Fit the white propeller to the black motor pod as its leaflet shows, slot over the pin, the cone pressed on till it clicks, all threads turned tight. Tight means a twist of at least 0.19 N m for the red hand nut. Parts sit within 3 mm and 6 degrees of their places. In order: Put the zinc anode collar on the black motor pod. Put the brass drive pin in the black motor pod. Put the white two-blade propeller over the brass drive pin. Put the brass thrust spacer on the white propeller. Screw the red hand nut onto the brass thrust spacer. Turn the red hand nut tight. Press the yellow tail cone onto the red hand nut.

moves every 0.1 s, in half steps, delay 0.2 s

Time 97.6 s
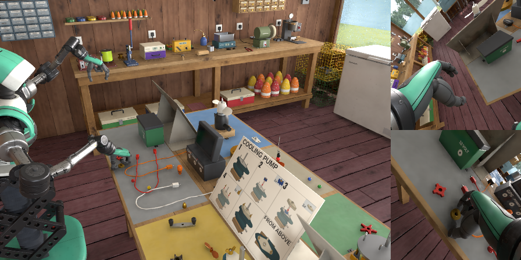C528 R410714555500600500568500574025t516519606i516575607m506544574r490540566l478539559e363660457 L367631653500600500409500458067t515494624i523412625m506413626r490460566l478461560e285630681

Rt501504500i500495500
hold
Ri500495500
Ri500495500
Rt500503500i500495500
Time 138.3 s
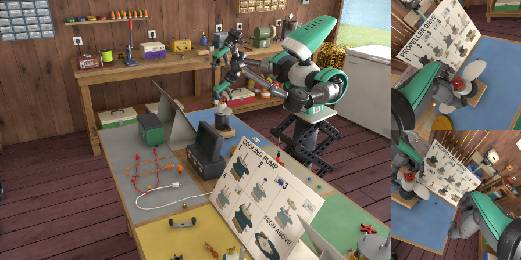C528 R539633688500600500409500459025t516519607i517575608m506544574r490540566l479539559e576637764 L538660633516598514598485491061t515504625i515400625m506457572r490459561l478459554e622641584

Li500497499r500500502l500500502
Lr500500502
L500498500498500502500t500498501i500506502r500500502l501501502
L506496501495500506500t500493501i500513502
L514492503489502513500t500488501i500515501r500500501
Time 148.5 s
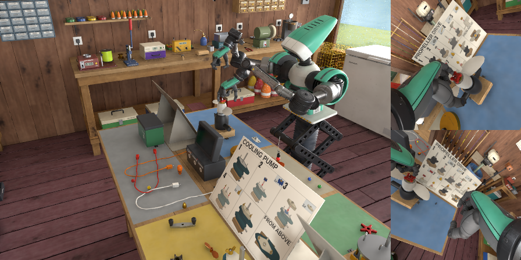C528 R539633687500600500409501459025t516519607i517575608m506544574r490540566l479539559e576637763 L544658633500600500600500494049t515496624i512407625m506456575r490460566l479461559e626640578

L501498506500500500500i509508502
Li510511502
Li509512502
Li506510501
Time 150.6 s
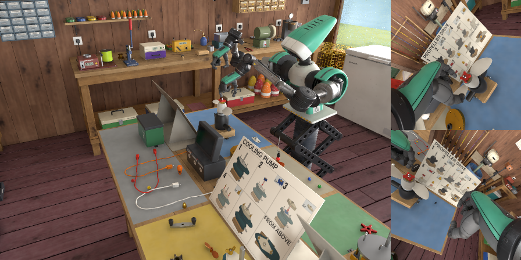C528 R539632689500600500409500459025t516519607i517575608m506544574r490540566l479539559e576637764 L545648627500600500600500499034t515487624i516419626m506456575r490460566l479461559e627637577

L557496395504472502500t500495499i500505499m501500500r500499500e577504441
L559494396502472500500t501486498i501513498m500500497r500500497l500500498
L559494396502472500500t500499500i500502500m499500500r500500499l500500501
L557494397504472500500i500495501r500500501l500500501
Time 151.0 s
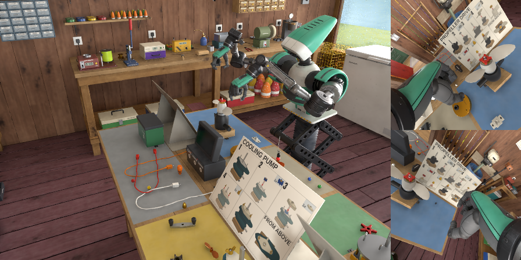C528 R539633688500600500409500459025t516519607i517575608m506544574r490540566l479539559e576637764 L557647606497600502598502517024t515481624i515427625m507456574r490459566l479461559e641638565

L557494395504474502500i499493501m500500502
L557496395502474502500
L557494395502472502500
L557494397504472500500e577492483
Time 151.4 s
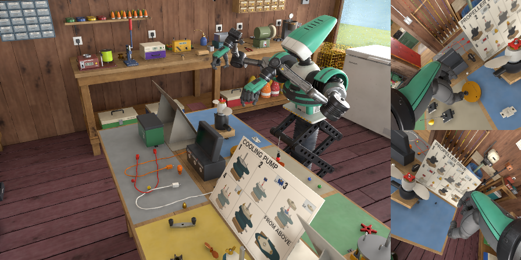C528 R539633688500600500409500459025t516519607i517575608m506544574r490540566l479539559e576637764 L568645585496600504593503536026t515481624i515425626m506456574r490460566l479461560e657640557

L557494397504472500500
L559494396502472502500
L557496397502474502500
L557496397502474502500
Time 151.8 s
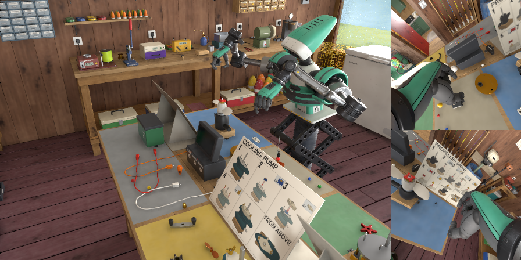C528 R539632688500600500409500459025t516519607i517575608m506544574r490540566l479539559e576637764 L580644563494600506584502554026t515481624i515425625m506457574r490459566l479461560e673639553

L557498397504472502500
L557502397504472502500
L557510399502472502500
L556522401502472502500
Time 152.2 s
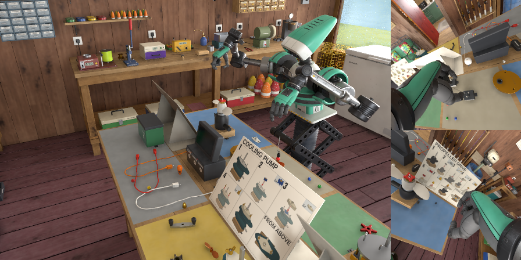C528 R539633688500600500409500459025t516519607i517575608m506544574r490540566l479539559e576637764 L592644542491599507573502569026t515482624i515425625m506456574r490459566l479461560e687639552

L556534403502474502500
L552548407502478502500
L547564416502482500500
L540580428
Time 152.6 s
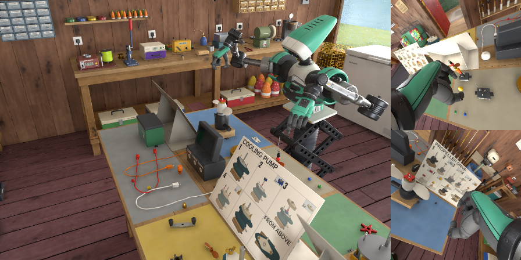C528 R539632688500600500409500459025t516519607i517575608m506544574r490540566l479539559e576637764 L602648525488599507560501580026t515482624i515425625m506456574r490459566l479461560e697638554

L533594443500496500500
L525606460
L516610475
L507606487
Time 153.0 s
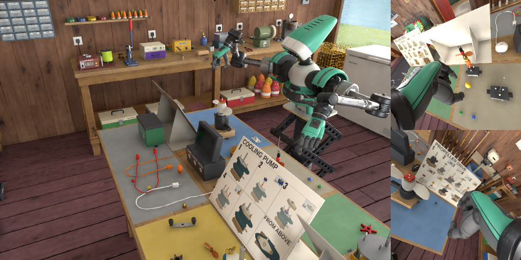C528 R539633688500600500409500459025t516519607i517575608m506544574r490540566l479539559e576637764 L611666508488599508554500584026t515482624i515425625m506456574r490459566l479461560e706637556

L503594494
L502568500
L502544500
L500524502
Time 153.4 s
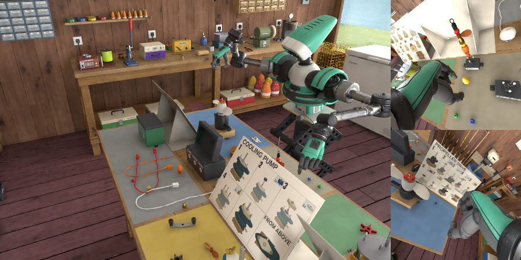C528 R539633688500600500409500459025t516519607i517575608m506544574r490540566l479539559e576637764 L612685506488599507554500584026t515482624i515425625m506456574r490459566l479461560e709637557

L500516502
hold
hold
hold
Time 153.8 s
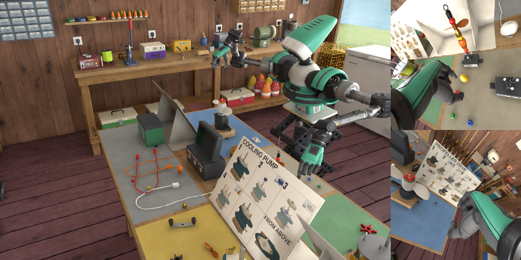C528 R539632688500600500409500459025t516519607i517575608m506544574r490540566l479539559e576637764 L612692506488599507554501584026t515482624i515425625m506456574r490459566l479461560e709637557

L500500500
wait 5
L500498500
hold
L502498500
hold
hold
hold
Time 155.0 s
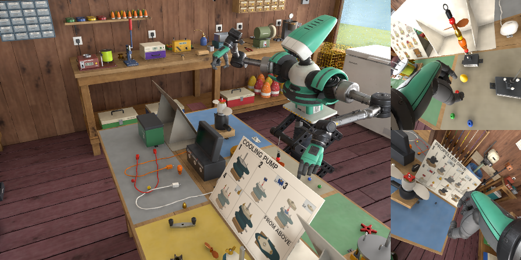C528 R539633688500600500409500459025t516519607i517575608m506544574r490540566l479539559e576637764 L612692505488599507554501584026t515482624i515425625m506456574r490459566l479461560e709637557

L487510489500502500500
L474522476
L465532467502504500500
L465538467502506502500
L474546474
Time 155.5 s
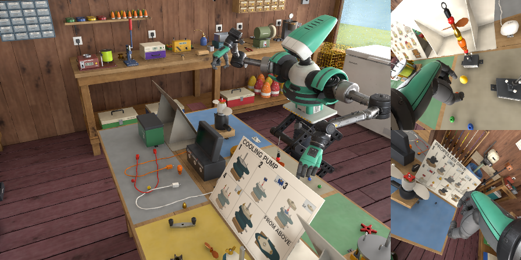C528 R539632688500600500409500459025t516519607i517575608m506544574r490540566l479539559e576637764 L610694503488599507555501584026t515482624i515425625m506456574r490459566l479461560e706639556

L484550483
L493544493
L498532498
L500518500
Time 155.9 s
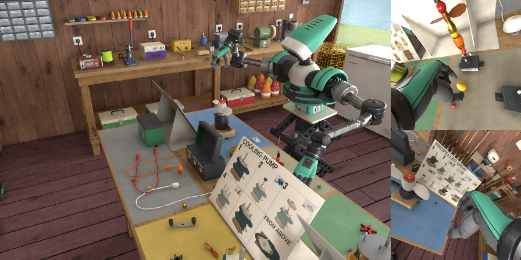C528 R539633688500600500409500459025t516519607i517575608m506544574r490540566l479539559e576637764 L604703498487599509557500582026t515482624i515425625m506456574r490459566l479461560e698645554

L502506500
hold
hold
hold
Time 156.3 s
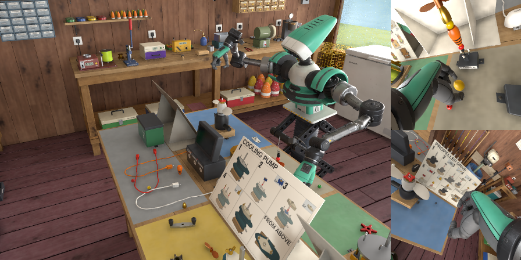C528 R539632688500600500409500459025t516519607i517575608m506544574r490540566l479539559e576637764 L604707498487599509557500582026t515482624i515425625m506456574r490459566l479461560e697646554

Lt500494500i500505500
hold
Lt500494500i500506500
Lt500495500i500506500
Lt500496500i500506500
